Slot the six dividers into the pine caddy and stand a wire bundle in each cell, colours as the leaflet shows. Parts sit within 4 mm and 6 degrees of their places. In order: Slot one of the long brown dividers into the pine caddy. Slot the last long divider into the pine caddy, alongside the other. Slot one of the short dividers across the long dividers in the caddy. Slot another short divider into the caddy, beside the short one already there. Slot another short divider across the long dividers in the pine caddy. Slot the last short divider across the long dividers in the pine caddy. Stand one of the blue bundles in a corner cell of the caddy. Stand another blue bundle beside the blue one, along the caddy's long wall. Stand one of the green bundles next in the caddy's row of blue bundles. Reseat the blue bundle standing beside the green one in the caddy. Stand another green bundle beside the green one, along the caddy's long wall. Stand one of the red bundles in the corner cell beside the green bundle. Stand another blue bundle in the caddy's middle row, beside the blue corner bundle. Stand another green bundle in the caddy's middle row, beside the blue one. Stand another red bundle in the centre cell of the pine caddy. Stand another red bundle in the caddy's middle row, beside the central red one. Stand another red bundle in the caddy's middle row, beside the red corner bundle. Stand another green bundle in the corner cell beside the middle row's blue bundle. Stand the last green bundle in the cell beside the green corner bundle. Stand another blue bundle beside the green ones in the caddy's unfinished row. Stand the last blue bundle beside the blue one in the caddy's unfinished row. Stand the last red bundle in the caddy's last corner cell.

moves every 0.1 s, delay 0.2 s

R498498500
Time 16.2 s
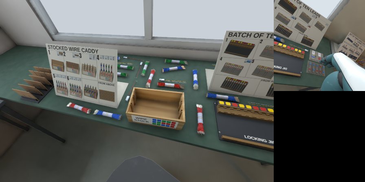C551 R631566255500600500560500580096t515488623i521606624m504606625r487607622l472604602e610583190 E537544

hold
Ri501500500r500489501l500498501
Ri502500500m501500500r500458494l502476507
Ri502500500m502500500r502437467l506446496
Rm502500500r503449447l507439468
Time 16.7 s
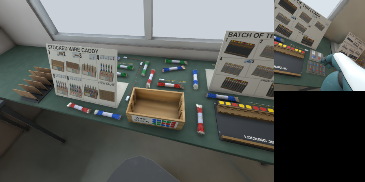C551 R631566254500600500560500580096t515488623i522605624m504606625r487590622l472598605e610583189 E537544

Rr502476456l505461455
Rl501489465
Rr500500496l500501484
Rr500500498l500501494
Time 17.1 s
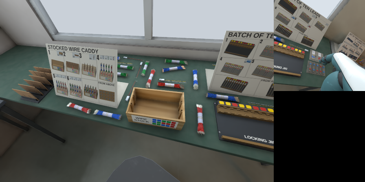C551 R631566254500600500560500580096t515488623i523606624m506606625r490539571l478538566e610583189 E537544

R499498501r500501496l501500497 B498502503
B493508511
Rr500500498 B487516521
Rr500500499 B480523531
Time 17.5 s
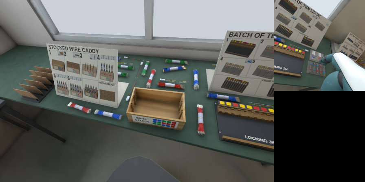C551 R631567255499600500560500580096t515488623i523606624m506606625r490540567l479539560e608583190 E537544

B474529541
B468535549
B463540556
B460543560
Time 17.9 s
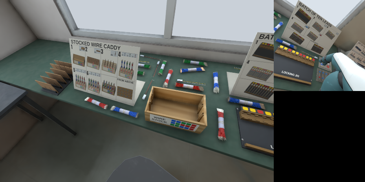C551 R630566255500600500560500580096t515488623i523606624m506606625r490540566l479539560e611583188 E537544

B458545564
B458546565
B458545565
B459543562
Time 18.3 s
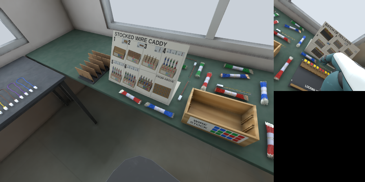C551 R631566254500600500560500580096t515488623i523606624m506606625r490540566l479539560e612583187 E537544

B462541558
B466537552
B472531543
B478526535
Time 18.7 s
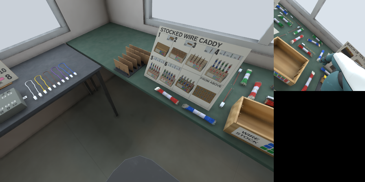C551 R632566254500600500560500580096t515488623i523606624m506606625r490540566l479539560e611583189 E537544

B485518525
B491511515
B498505507
B505507510
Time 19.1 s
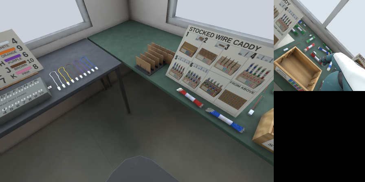C551 R632566254500600500560500580096t515488623i523606624m506606625r490540566l479539560e611583189 E537544

B512515523
B518525537
B523533549
B528541560
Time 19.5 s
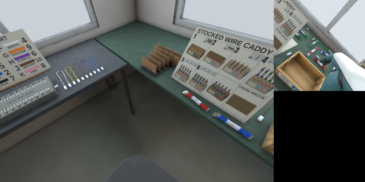C550 R631566255500600501560500580096t515488623i523606624m506606625r490540566l479539560e609584193 E537544

B531546567
B533549572
B533550574
B533550574
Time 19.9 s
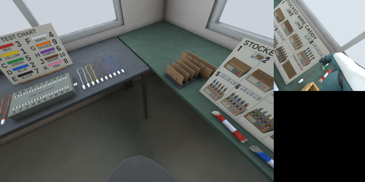C551 R631566255500600500560500580096t515488623i523606624m506606625r490540566l479539560e609584191 E537544

B531547569
B528542561
B524535552
B518527541
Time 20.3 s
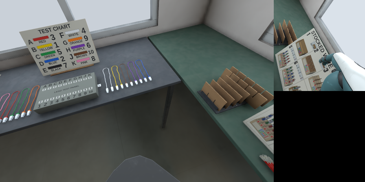C551 R631566254500600500560500580096t515488623i523606624m506606625r490540566l479539560e610583184 E537544

B513518528
B507509514
hold
hold
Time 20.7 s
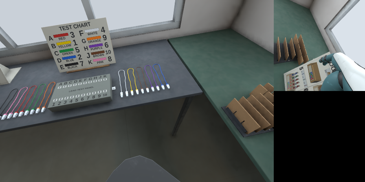C551 R631566254500600500560500580096t515488623i523606624m506606625r490540566l479539560e610582187 E537544

hold
hold
hold
hold
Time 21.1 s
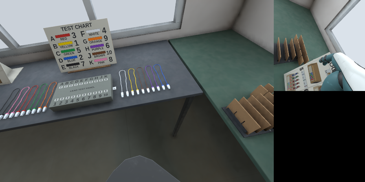C551 R631566255500600500560500580096t515488623i523606624m506606625r490540566l479539560e610583190 E537544

hold
hold
R503497508503501500500t500508501i500489501m500492500
R508495517507501501500t500512501i500485501m500488500
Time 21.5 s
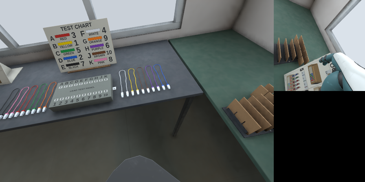C551 R631566255500600500560500580096t515488623i523606624m506606625r490540566l479539560e610583190 E537544

R513495528511502502500t500513501i501487500m500488500
R518494534514504502500t500512500i501489500m500488500
R521495541515505502500t500513500i500488500m500488500
R523496544515507502500t500513500i500487500m500488500
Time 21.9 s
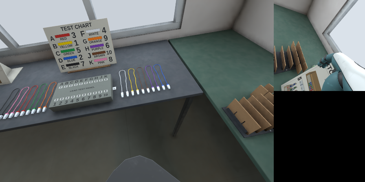C551 R638564267497598517563489577069t515504624i524587625m506590625r490540566l479539560e608588201 E537544

R523501546514508503500t500512500i500488500m500488500
R523505547512510504500t500511500i500488500m500488500
R521512547508511504500t500509500i500489500m500488500
R519517546505513504500t500509500i500495500m500489500
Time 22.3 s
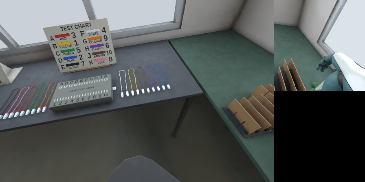C551 R648566287494594535572480566039t515519624i524571625m506575625r490540566l479539560e603592220 E537544

R515525544500515505500t500508500i500496500m500495500
R511530540497516505500t500503500m500496500
R506534535494516506500i500499500m500499500
R502535528491516505500t500504499i500497499m500496499l500500499
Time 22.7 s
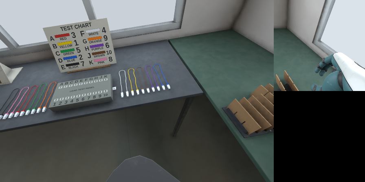C551 R654575302494593536584485552025t515527624i524566625m506567625r490540566l479539560e593593239 E537544

R497535522489515504500t500501500i500499500m500499500
R493535518488515503500t500504499i500498499m500498499
R492536515487514501500t500500501i500501500m500501500
R491535513486513499500
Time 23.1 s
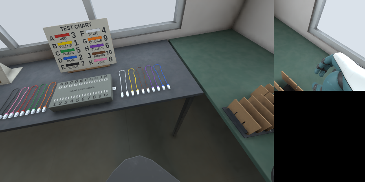C551 R654590312493597524594498535021t515528624i524564625m506565625r490540566l479539559e584592251 E537544

R491532510487511498500
R492526507489508497500
R494520504491506497500t500500499
R495515503493504497500
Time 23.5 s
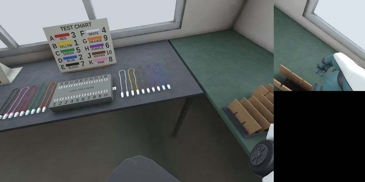C551 R651604315497600507598501520022t515528625i524565625m506565625r490540566l479539559e576592258 E537544

R497507501496502498500
R498502500498501499500
hold
hold
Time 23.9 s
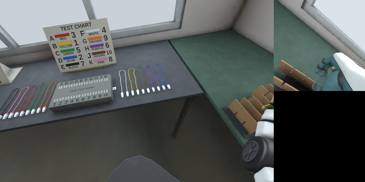C551 R650608316500600500599500516022t515528624i524565625m506565625r490540566l479539559e574592259 E537544

hold
hold
R498497500
R497496500
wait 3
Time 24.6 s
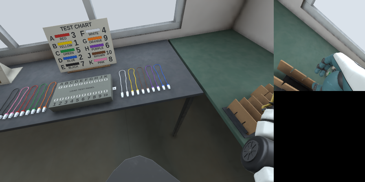C551 R650608316500600500599500516022t515528624i524565625m506565625r490540566l479539559e573592260 E537544

R499505497t500502500i500499500m500499500
R500512495t501507498i499497499m500497499r500501499
R499518496t500503500i500497500m500496500r500501500
R499519498t500507499i500497500m500497499r500500499
R498516500t501516495i499493498m500493497r500500497l500501498
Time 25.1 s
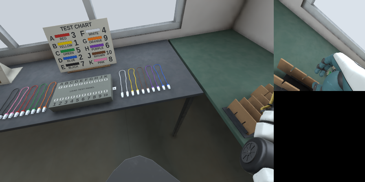C551 R650613315500600500599500516015t516533623i523563624m506563624r490540565l479539559e573595258 E537544

R499512500t500501500i500499500m500499500r500500501l501500500
Rt501507498i499496499m500495499r500500499l500500499
R498501499t499493503i501503501m500503502r500500502l500500501
Rt500500501i500500501m500500501r500500499l500500499
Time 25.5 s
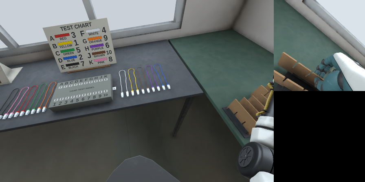C551 R650618315500600500599500516004t516540622i523559624m506559623r490540565l479539558e572597257 E537544

Rt499492503i501503502m500504502r500500501l500500501
R499498500m500502501r500500501
Rt500502501i500495500m500496500
Rt500505500m500495500
